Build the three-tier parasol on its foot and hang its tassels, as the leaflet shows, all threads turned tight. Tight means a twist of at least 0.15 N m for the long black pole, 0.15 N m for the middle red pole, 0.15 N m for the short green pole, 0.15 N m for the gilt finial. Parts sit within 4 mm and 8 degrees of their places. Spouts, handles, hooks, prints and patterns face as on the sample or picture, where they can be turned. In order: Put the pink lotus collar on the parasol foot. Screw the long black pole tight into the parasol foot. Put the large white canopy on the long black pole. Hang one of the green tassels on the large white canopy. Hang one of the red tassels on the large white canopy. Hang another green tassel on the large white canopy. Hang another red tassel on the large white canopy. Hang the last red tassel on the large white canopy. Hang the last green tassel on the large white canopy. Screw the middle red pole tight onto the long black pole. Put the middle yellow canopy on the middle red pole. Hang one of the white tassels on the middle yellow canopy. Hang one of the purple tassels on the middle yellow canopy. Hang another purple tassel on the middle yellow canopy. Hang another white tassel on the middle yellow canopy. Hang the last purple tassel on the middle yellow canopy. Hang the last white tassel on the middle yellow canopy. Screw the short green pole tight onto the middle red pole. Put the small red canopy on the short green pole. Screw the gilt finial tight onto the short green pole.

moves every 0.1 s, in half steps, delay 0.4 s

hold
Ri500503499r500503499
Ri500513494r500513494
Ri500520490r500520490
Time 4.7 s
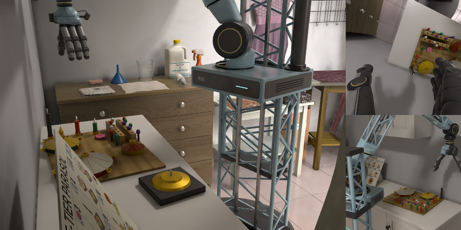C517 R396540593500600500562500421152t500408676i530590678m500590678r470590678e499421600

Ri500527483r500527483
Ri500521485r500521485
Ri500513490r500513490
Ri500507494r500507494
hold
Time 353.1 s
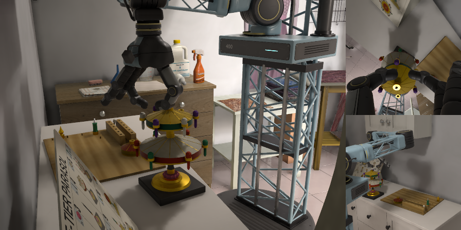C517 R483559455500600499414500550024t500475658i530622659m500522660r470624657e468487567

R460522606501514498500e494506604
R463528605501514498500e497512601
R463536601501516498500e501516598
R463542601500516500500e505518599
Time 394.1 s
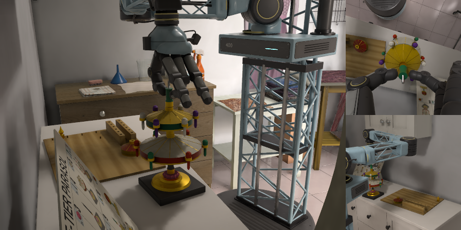C517 R495554462500600500560500420025t500475658i530622659m500523660r470625657e466497573

R501500503500416500500e500504500
R501500503500416500500e500502500
R499502502499416502500e500504500
R498498499499416502500e500504500
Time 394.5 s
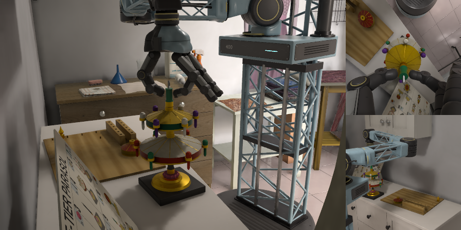C517 R495554462500600500595500468025t500475658i530622659m500523660r470625657e466499573

R499500502500416500500
R499500502500416500500e500502500
R499498502500416500500e500502500
R499500502499416502500e500506500
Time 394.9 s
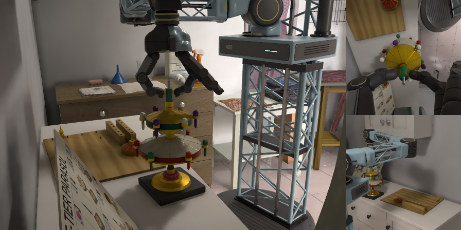C517 R495554463500600500596500527025t500475658i530622659m500523660r470625657e466500574

R497500501499416502500e500502500
R500498500500416500500e500502500
R500498500500416500500e499506502
R500500500500434500500
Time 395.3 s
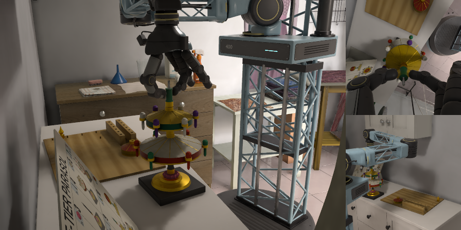C517 R495554463500600500564500577025t500475658i530622659m500523660r470625657e465500574

R500500500500466500500
hold
R500500500
hold
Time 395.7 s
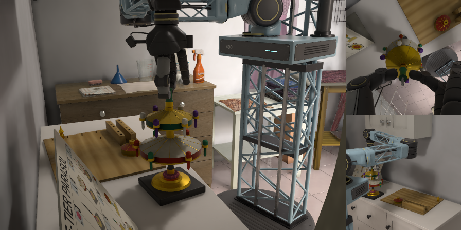C517 R495554463500600500510500600025t500475658i530622659m500523660r470625657e465501574

Rt500502500i500502498m500499500
Rt500505500m500495500
R500500500500502500500
R500500500500504500500t500504500m500495500
Rt500499500m500495500
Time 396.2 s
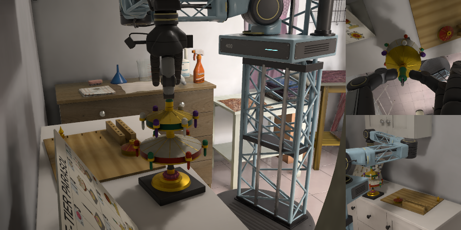C517 R495554463500600500495500600025t500475658i530622659m500523660r470625657e465501574

R500500500500502500500t500498500m500495500
R500500500500508500500m500499500
R500500500500532500500t500502499m500498499r500499501e500502500
R500500500500558500500t500504498i500499500m500495497r500494505e500502500
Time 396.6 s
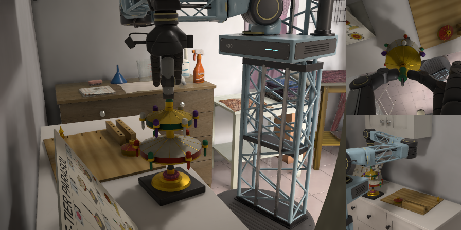C517 R495554463500600500497500600015t500479658i530621660m500518660r470625657e465501574

R503500499500576500500t500505498i500495504m500493496r500493506e500500500
R503498499500582500500i500493506r500492506e500496500
R504498497500584500500t500504499i500494504m500492497r500492506e500500496
R502498496500584500500i500496503r500492506
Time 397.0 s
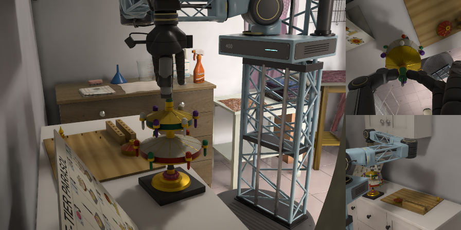C517 R495554463500600500511500599014t500478658i530621660m500516660r470624657e465501574

R502498496500584500500i500496503m500492496r500492505e502494496
R502500496500586500500i500494503r500492505e502498492
R501500494501586498500i500498502r500492505
R501498494501584498500i500498501r500492505e501496494
